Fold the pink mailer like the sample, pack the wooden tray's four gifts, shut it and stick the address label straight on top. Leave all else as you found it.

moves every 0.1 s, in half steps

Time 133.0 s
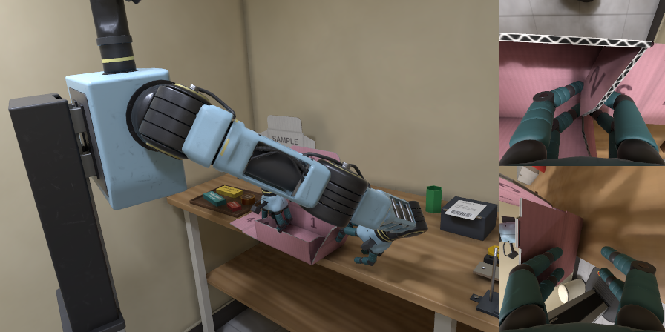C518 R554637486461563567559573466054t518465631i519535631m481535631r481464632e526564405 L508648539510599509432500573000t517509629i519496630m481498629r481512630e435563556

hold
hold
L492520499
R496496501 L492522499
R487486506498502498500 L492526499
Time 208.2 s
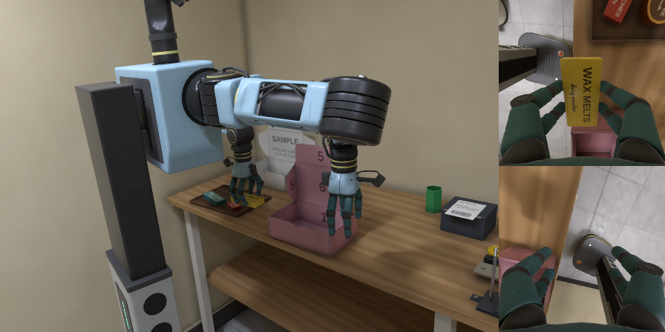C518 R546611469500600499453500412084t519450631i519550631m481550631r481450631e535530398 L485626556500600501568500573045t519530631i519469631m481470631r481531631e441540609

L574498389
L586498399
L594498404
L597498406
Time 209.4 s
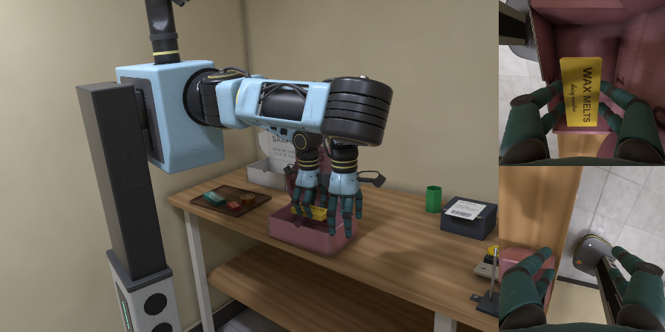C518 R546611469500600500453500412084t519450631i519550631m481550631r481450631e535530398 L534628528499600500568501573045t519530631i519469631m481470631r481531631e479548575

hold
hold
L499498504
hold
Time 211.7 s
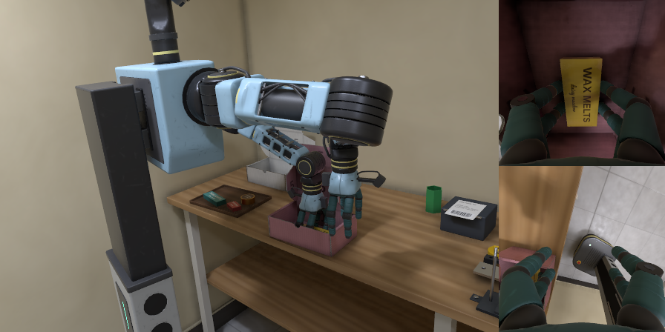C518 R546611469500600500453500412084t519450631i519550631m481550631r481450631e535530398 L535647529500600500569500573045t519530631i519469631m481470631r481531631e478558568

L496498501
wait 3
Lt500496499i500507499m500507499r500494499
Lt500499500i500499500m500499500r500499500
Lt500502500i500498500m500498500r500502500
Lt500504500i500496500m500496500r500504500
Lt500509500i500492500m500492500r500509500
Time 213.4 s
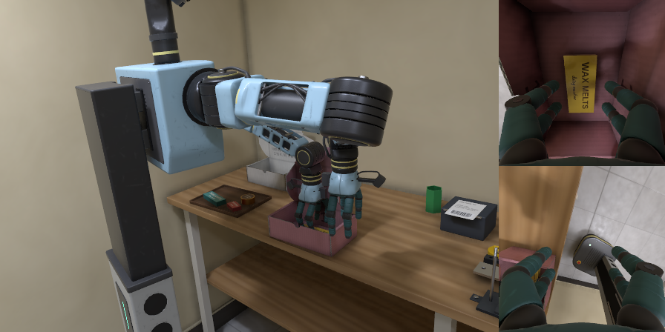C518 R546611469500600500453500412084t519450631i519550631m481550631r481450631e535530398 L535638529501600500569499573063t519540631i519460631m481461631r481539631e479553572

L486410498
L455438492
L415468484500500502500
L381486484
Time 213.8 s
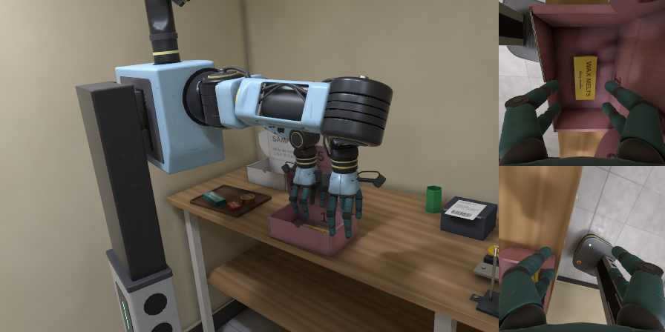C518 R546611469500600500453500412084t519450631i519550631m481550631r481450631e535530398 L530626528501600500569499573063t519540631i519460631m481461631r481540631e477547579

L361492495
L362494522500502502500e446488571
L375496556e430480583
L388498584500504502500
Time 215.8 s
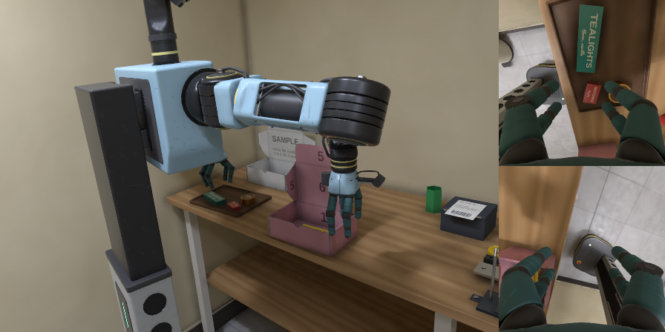C518 R546611469500600500453500412084t519450631i519550631m481550631r481450631e535530398 L455625604500600499582500557063t519540631i519460631m481461631r481540631e389532605

L444512597502512500500
L461508565
L479504536
hold
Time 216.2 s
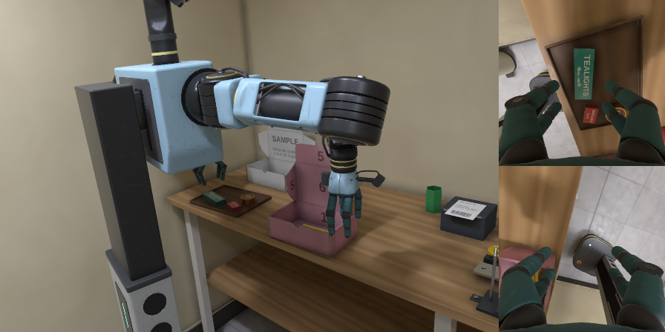C518 R546611469500600500453500412084t519450631i519550631m481550631r481450631e535530398 L448627617500600500585500553063t519540631i519460631m481461631r481540631e384531603

hold
hold
hold
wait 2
L501500496
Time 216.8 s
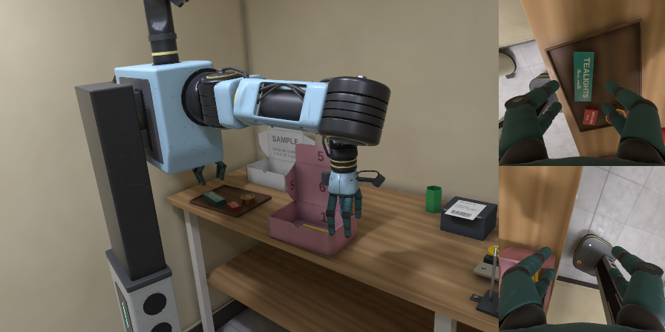C518 R546611469500600500453500412084t519450631i519550631m481550631r481450631e535530398 L448627617500600500585500553063t519540631i519460631m481461631r481540631e384531603

hold
hold
hold
hold
L498528500t500498500i500503500m500503500r500497500
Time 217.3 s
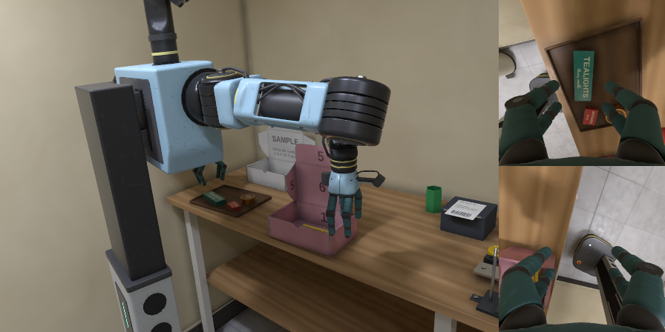C518 R546611469500600500453500412084t519450631i519550631m481550631r481450631e535530398 L448627617500600500585500553063t519540631i519460631m481461631r481539631e385531603

L498558500500502500500t500494500i500508500m500508500r500492500
L498584500t500498500i500502500m500502500r500498500
L500590500t500495499i500507499m500507499r500492499
L500580500t500499500i500499500m500499500r500501500
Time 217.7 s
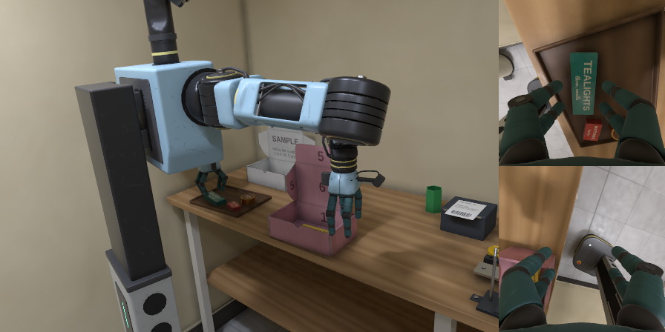C518 R546611469500600500453500412084t519450631i519550631m481550631r481450631e535530398 L448640617500600500585500552052t519535630i519466631m481466631r481533631e392533607

L498564498i500499500m500499500r500501500
L498538498
Lt500501500
hold
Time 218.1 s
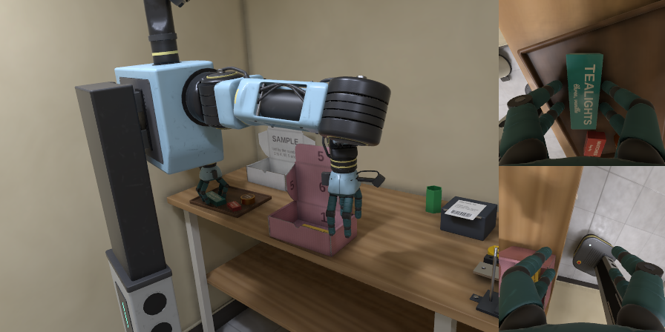C518 R546611469500600500453500412084t519450631i519550631m481550631r481450631e535530398 L448647617500600500585500552055t519535631i519465631m481465631r481535631e397535609

hold
hold
Lt500495500i500505500m500505500r500495500
hold
Lt500495500i500505500m500505500r500495500
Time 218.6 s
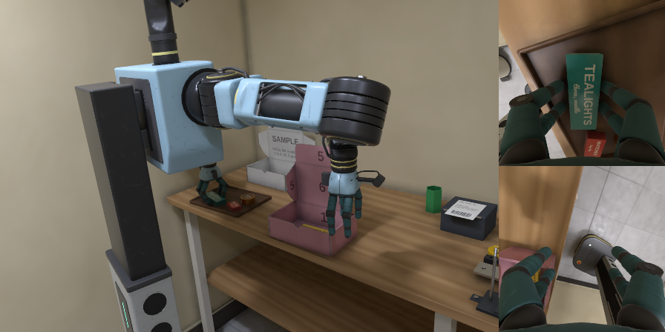C518 R546611469500600500453500412084t519450631i519550631m481550631r481450631e535530398 L448647617500600500585500552047t519532631i519468631m481468631r481532631e397535609

Lt500495500i500505500m500505500r500495500
Lt500495500i500505500m500505500r500495500
Lt500495500i500505500m500505500r500495500
Lt500495500i500505500m500505500r500495500
Lt500498499i500504499m500504499r500497499
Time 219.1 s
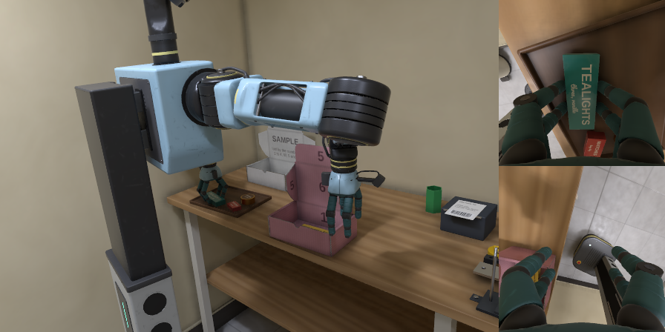C518 R546611469500600500453500412084t519450631i519550631m481550631r481450631e535530398 L448647617500600500585500552039t519527631i519472631m481473631r481528631e397535609

Lt500495499i500509498m500509498r500492498
Lt500492498i500514496m500514496r500487497
L498486502r500487497
L495460503
L498432500
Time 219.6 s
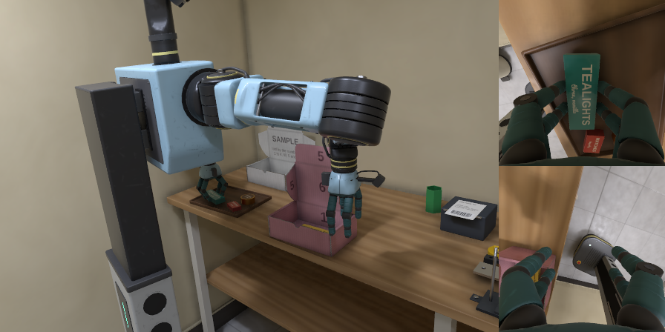C518 R546611469500600499453500412084t519450631i519550631m481550631r481450631e535530398 L448644618500600500585500552037t519526631i519473631m481474631r481527631e396534608

L504412486
L520414458500496500500
L537432422500490500500
L553452394500486500500
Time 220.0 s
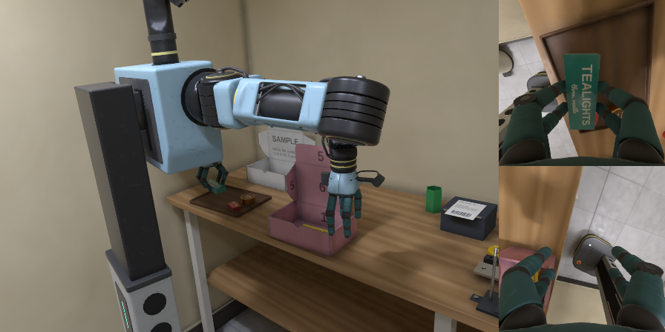C518 R546611469500600499453500412084t519450631i519550631m481550631r481450631e535530398 L451631610500600501584499555037t519526631i519473631m481474631r481527631e389532605

L561466379498486500500
L565474378498486500500
L565482378498488500500
L567488380498488500500
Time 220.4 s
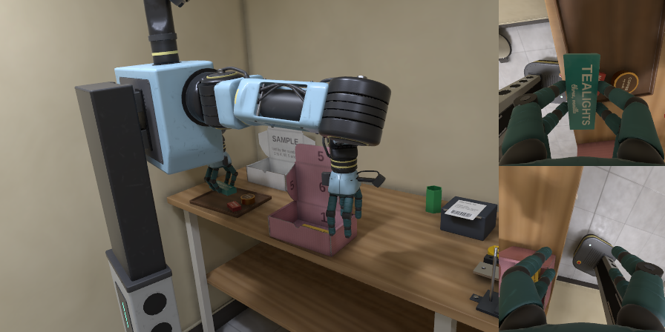C518 R546611469500600499453500412084t519450631i519550631m481550631r481450631e535530398 L461627593500600501580500560037t519526631i519473631m481474631r481527631e397533609

L571494380498488500500
L572498383498488500500
L574500383500490500500e640528511
L572500383500490500500
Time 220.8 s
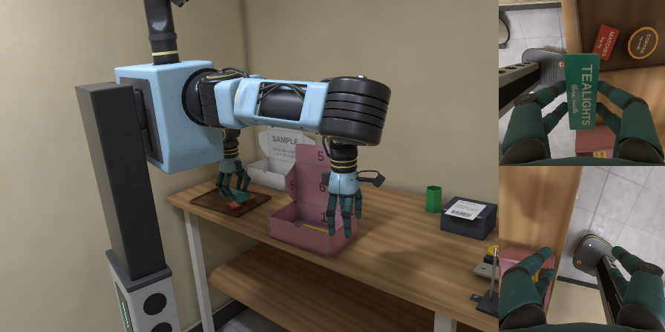C518 R546611469500600499453500412084t519450631i519550631m481550631r481450631e535530398 L475626571500600501575500566037t519526631i519473631m481474631r481527631e417538612

L571498380498490500500
L570498382498490500500
L574498385498490498500
L582498390498492498500
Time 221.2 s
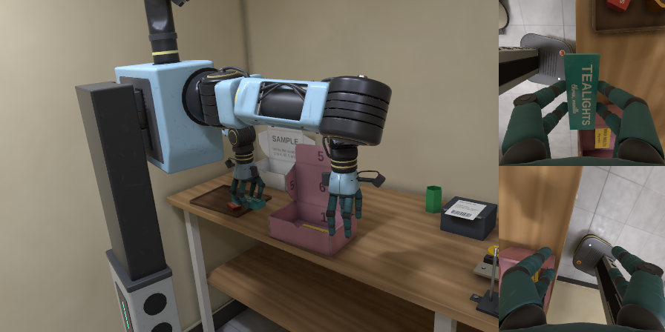C518 R546611469500600499453500412084t519450631i519550631m481550631r481450631e535530398 L487626552499600501571500570037t519526631i519473631m481474631r481527631e440544609

L589498397498494498500
L594498402
L596498402498496498500e610520420
L599498407
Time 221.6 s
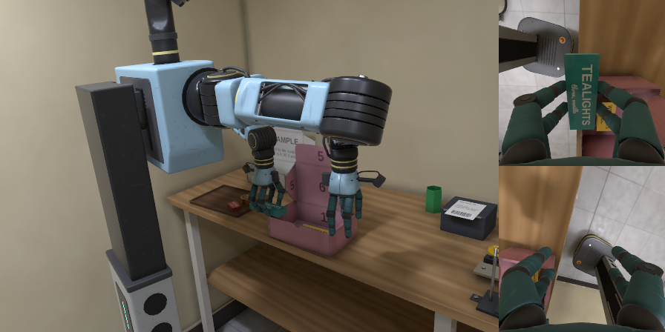C518 R546611469500600499453500412084t519450631i519550631m481550631r481450631e535530398 L503627535499600500569500572037t519526631i519473631m481474631r481527631e459549598

L608500420500496498500
L620502446
L632504480
L628506505
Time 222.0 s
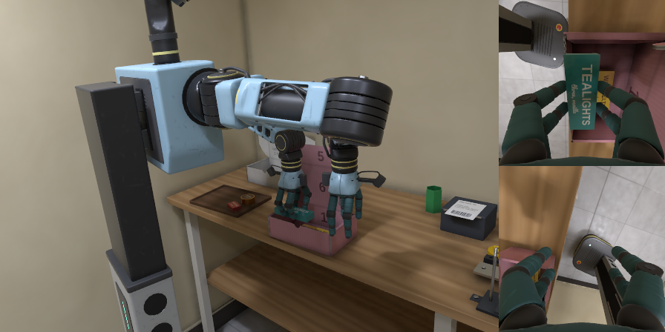C518 R546611469500600500453500412084t519450631i519550631m481550631r481450631e535530398 L523627526499600501568500573037t519526631i519473631m481474631r481527631e473551583

L609506517
L576504516
L541502512
hold
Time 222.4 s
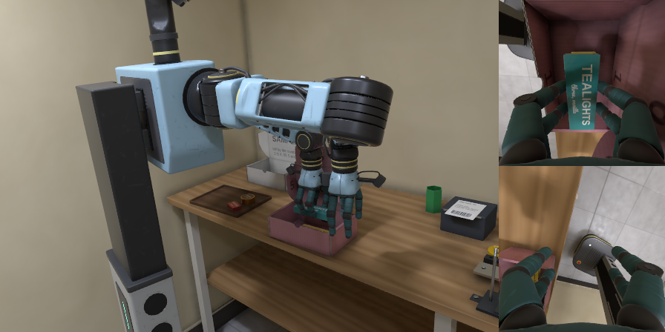C518 R546611469500600500453500412084t519450631i519550631m481550631r481450631e535530398 L535628528499600500568501573037t519526631i519473631m481474631r481527631e478552574

hold
hold
hold
hold
L498498502
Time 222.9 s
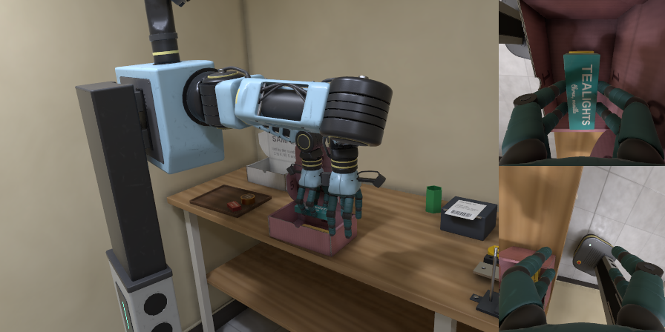C518 R546611469500600500453500412084t519450631i519550631m481550631r481450631e535530398 L536628528500600500568500573037t519526631i519473631m481474631r481527631e478551574

L497498504
hold
L497498504
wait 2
L496522501
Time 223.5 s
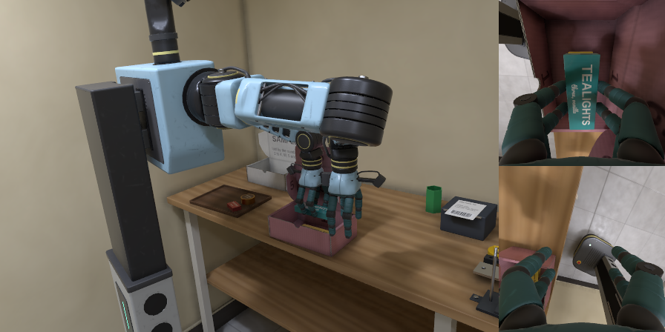C518 R546611469500600500453500412084t519450631i519550631m481550631r481450631e535530398 L536628529500600500568500573037t519526631i519473631m481474631r481527631e478551575

L496546501
L496570501
L498578502
L498564502
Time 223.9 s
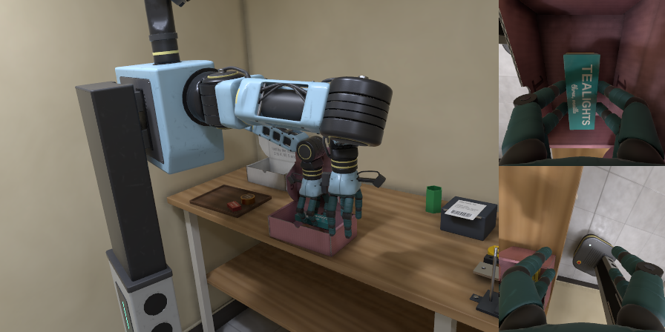C518 R546611469500600500453500412084t519450631i519550631m481550631r481450631e535530398 L536637529500600500568500573037t519526631i519473631m481474631r481527631e478556571

L498544500
hold
hold
hold
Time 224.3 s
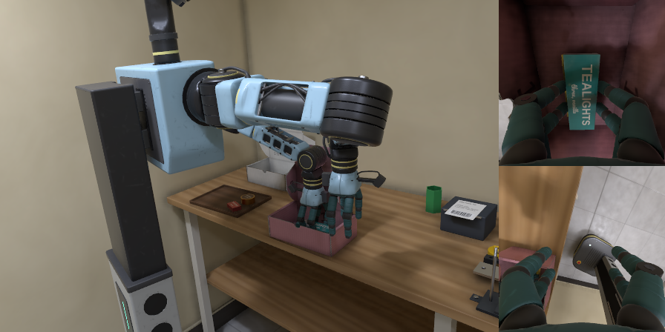C518 R546611469500600500453500412084t519450631i519550631m481550631r481450631e535530398 L536643529500600500568500573037t519526631i519473631m481474631r481527631e477559569

L496500501
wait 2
Lt500496499i500506499m500506499r500493499
Lt500500501i500499500m500499500r500499500
Lt500502500i500498500m500498500r500502500
Lt500504500i500496500m500496500r500504500
Lt500508500i500493500m500493500r500508500
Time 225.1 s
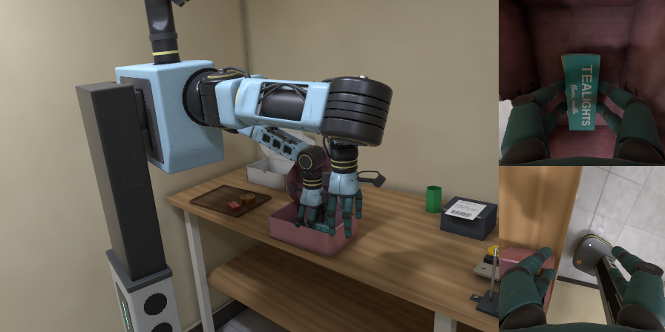C518 R546611469500600500453500412084t519450631i519550631m481550631r481450631e535530398 L536643529500600500568500573043t519530631i519470631m481471631r481530631e477559569

Lt500507500i500493500m500493500
Li500496500m500495500
Li500498500r500502500
L498484500
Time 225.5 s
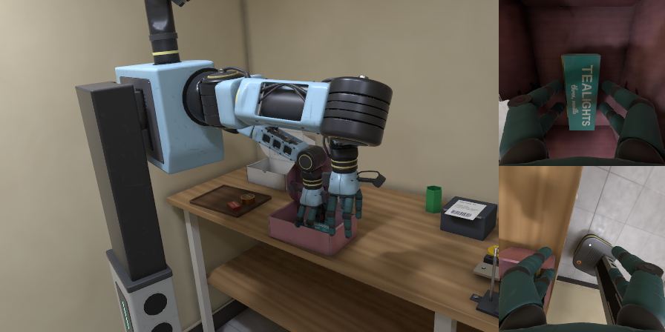C518 R546611469500600500453500412084t519450631i519550631m481550631r481450631e535530398 L536643529500600500568500573054t519535631i519465631m481465631r481535631e477559569

L498458500e506476515
L502426500e509462523
L506400501e508452529
L490406501e501458534
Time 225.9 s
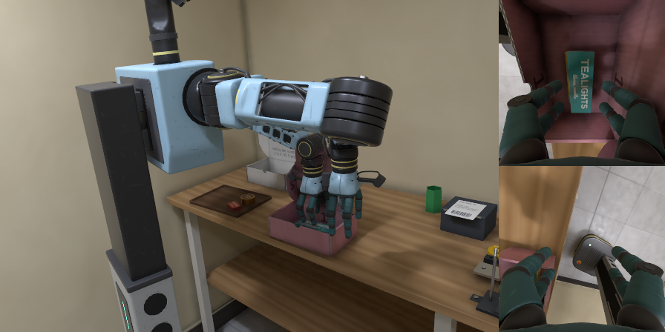C518 R546611469500600500453500412084t519450631i519550631m481550631r481450631e535530398 L537631529501600500568499573054t519536631i519465631m481465631r481535631e478554573

L460436497e490470541
L420468491
L385486484500502502500
L368492494500500502500
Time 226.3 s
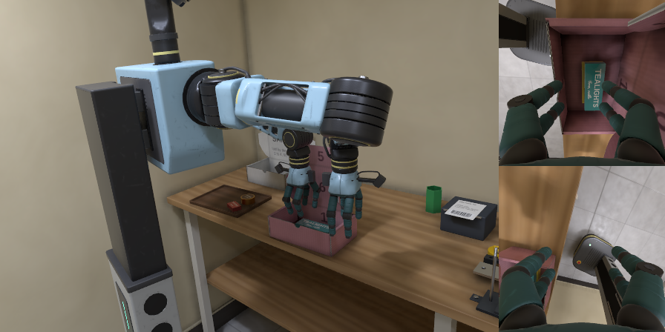C518 R546611469500600500453500412084t519450631i519550631m481550631r481450631e535530398 L524625527501600501569499573054t519536631i519465631m481465631r481535631e475550581

L365494516500492502500
L373496545498484502500
L383498571498478502500
L391500590500474502500
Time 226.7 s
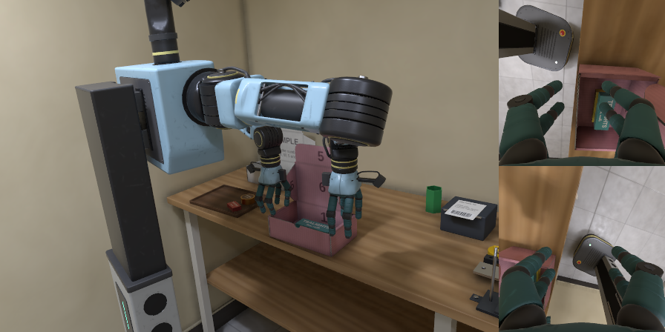C518 R546611469500600500453500412084t519450631i519550631m481550631r481450631e535530398 L504624535501600500562499578055t519536631i519465631m481465631r481535631e464550594

L397500601500468502500e390478580
L409500603500462502500
L426498601500456502500
L445500595500454502500
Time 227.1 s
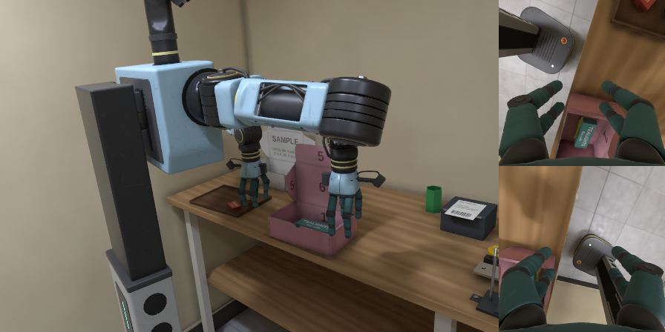C518 R546611469500600500453500412084t519450631i519550631m481550631r481450631e534530398 L490624551501600500544500590055t519536631i519465631m481465631r481535631e445546606

L462500590502452502500
L475500583502452502500
L483500580502452502500
L488500577500454500500
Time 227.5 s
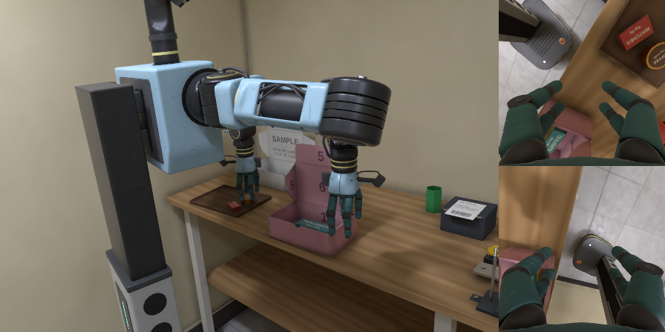C518 R546611469500600500453500412084t519450631i519550631m481550631r481450631e535530398 L486624565500600500518500598055t519536631i519465631m481465631r481535631e432543611

L490500575500454500500
L488500575500454500500
L488500577502454500500
L488500577502454500500
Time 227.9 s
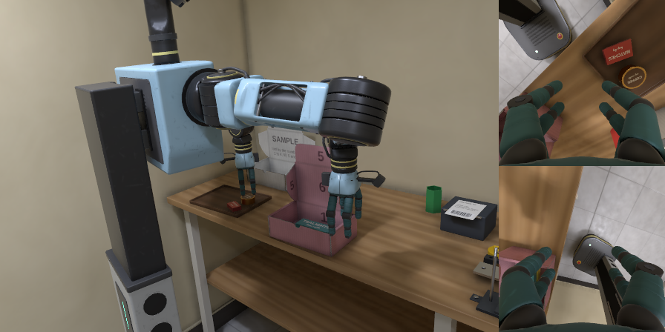C518 R546611469500600500453500412084t519450631i519550631m481550631r481450631e535530398 L485624578500600500491500600055t519536631i519465631m481465631r481535631e423541612

L488498573500454500500
L490500571500454500500
L491500565500454500500
L493500564502454500500
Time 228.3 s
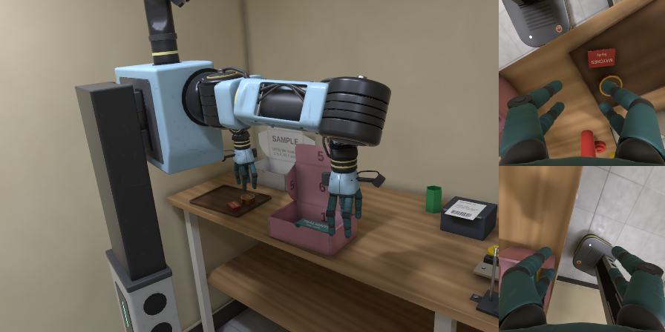C518 R546611469500600500453500412084t519450631i519550631m481550631r481450631e535530398 L483624590500600500466500594055t519536631i519465631m481465631r481535631e417540612

L494500560502452500500
L494500556500452500500e488490500
L495500554500452500500e490490501
L495500552500454500500
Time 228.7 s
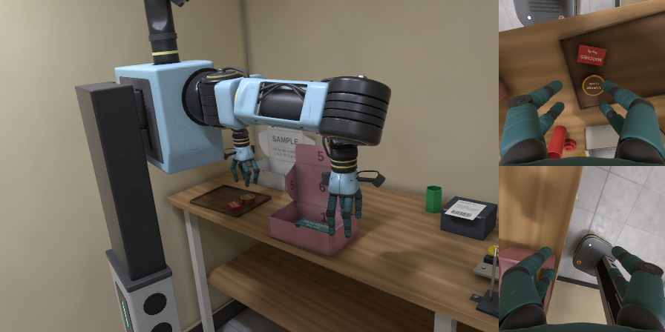C518 R546611469500600500453500412084t519450631i519550631m481550631r481450631e535530398 L483625599500600500441500581055t519536631i519465631m481465631r481535631e414538612

L495500550502456500500
L497500538502466500500
L497500524
hold
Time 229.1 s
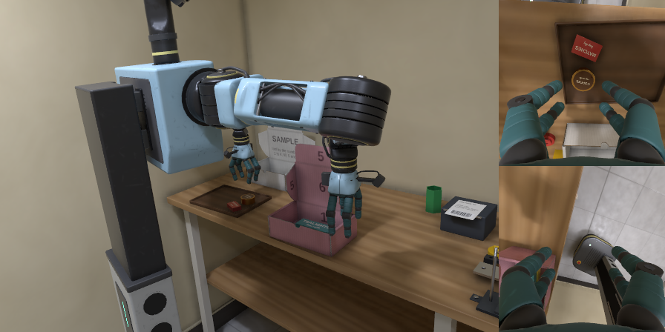C518 R546611469500600500453500412084t519450631i519550631m481550631r481450631e535530398 L482625605499600500428500569055t519536631i519465631m481465631r481535631e413538612

L498498502500496498500
hold
hold
L500530500500500500500t500503500i500497500m500497500r500503500
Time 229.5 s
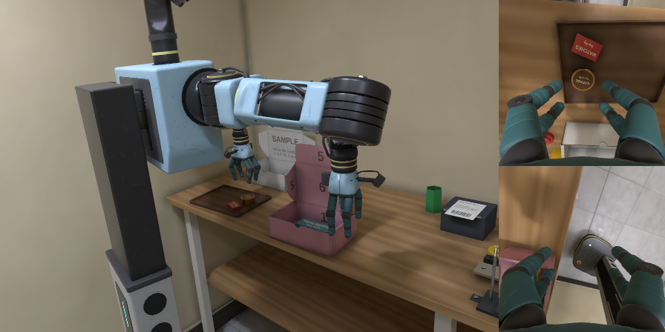C518 R546611469500600500453500412084t519450631i519550631m481550631r481450631e535530398 L482625606500600500427500568055t519536631i519465631m481465631r481535631e413538612

L502560500
L502586500
L502594500
L500584498
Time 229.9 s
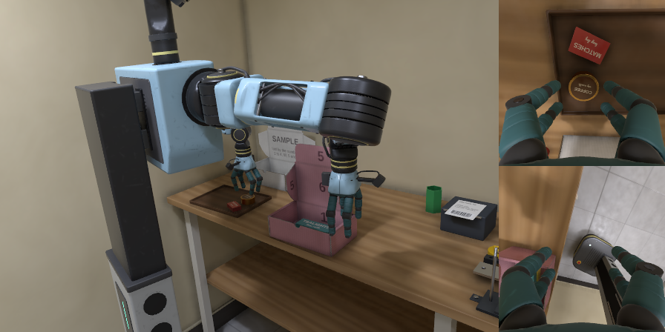C518 R546611469500600500453500412084t519450631i519550631m481550631r481450631e535530398 L483638606500600500427500568060t519538631i519462631m481462631r481538631e417543612

L500564498
L494538501
L489518509
L485512510
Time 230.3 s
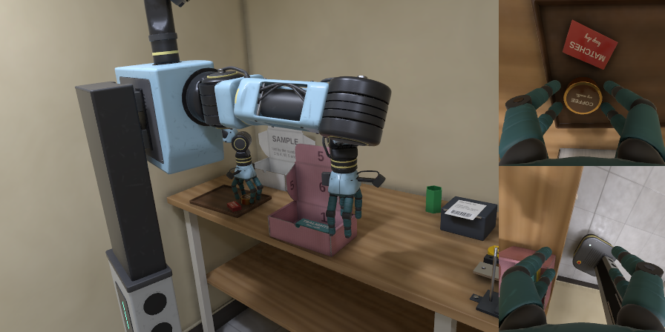C518 R546611469500600500453500412084t519450631i519550631m481550631r481450631e535530398 L482645607500600500427500568060t519538631i519462631m481462631r481538631e420546611

L484510512
L489510509
hold
hold
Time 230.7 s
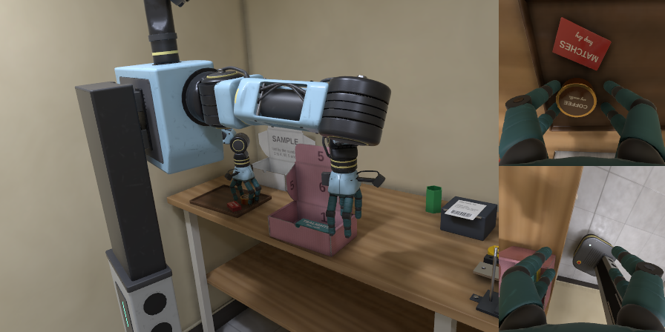C518 R546611469500600500453500412084t519450631i519550631m481550631r481450631e535530398 L481647608500600500427500568060t519538631i519462631m481462631r481538631e419546611

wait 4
L498498498
L499498496
hold
hold
hold
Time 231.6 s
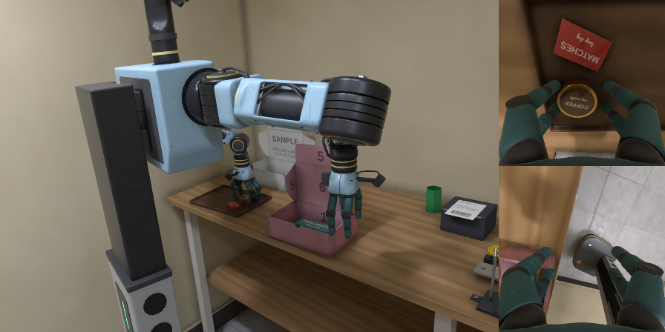C518 R546611469500600500453500412084t519450631i519550631m481550631r481450631e535530398 L481647608500600500427500568060t519538631i519462631m481462631r481538631e419546611

Lt500495500i500505500m500505500r500495500
hold
Lt500495500i500505500m500505500r500495500
Lt500495500i500505500m500505500r500495500
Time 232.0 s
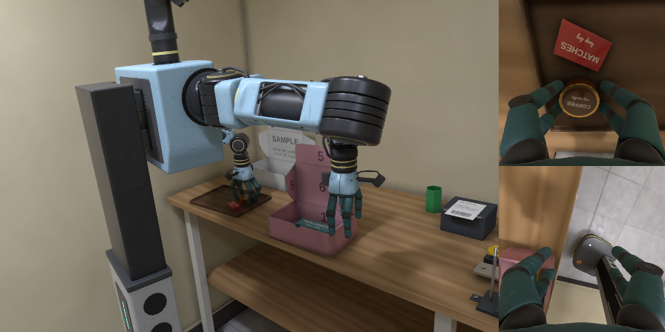C518 R546611469500600500453500412084t519450631i519550631m481550631r481450631e535530398 L481647608500600500427500568050t519533631i519467631m481466631r481533631e419547611

Lt500495500i500505500m500505500r500495500
Lt500495500i500505500m500505500r500495500
Lt500495500i500505500m500505500r500495500
Lt500495500i500505500m500505500r500495500
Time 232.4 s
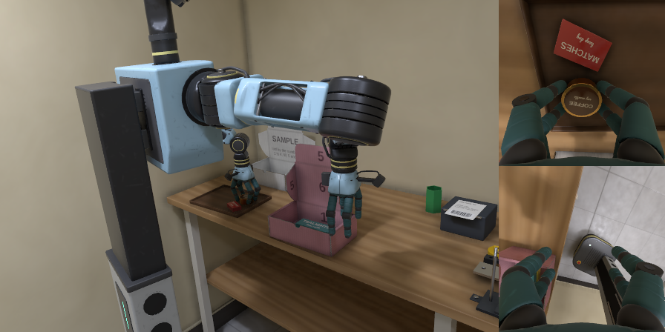C518 R546611469500600500453500412084t519450631i519550631m481550631r481450631e535530398 L481647608500600500427500568041t519528631i519471631m481471631r481529631e419547611

Lt500499500i500502500m500503500r500497500
Lt500496498i500508498m500508498r500492498
Lt500493498i500513497m500513497r500487497
Lt500491498i500514497m500514497r500486497
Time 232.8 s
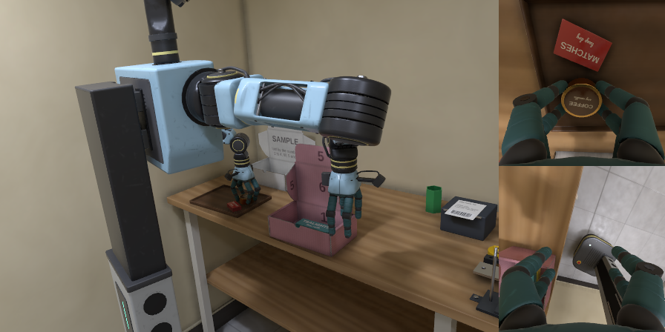C518 R546611469500600500453500412084t519450631i519550631m481550631r481450631e535530398 L481647608500600500427500568038t519527630i519473631m481472631r481528631e419547611

L498496500r500487497
L499474504500498500500m500513497
L499448504e487472506
L499420494500504500500
